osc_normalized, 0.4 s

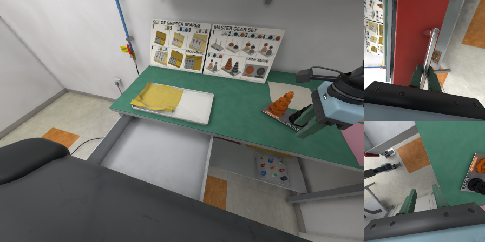R 483 -249 1018, 0 0 -100, 99 -17 0, 41. L 177 224 726, 89 1 -45, -45 0 -89, 16. Base. Head 17 52. Camera 186 23 1306, 59 18 -78, 30 -96 0

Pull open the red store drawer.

[0.000, 0.000, 0.000, 0.000, 0.000, 0.000, 0.26, -0.030, -0.001, 0.000, 0.000, 0.000, 0.000, 1.00, 0.000, 0.000, 0.000, 0.000, 0.000]
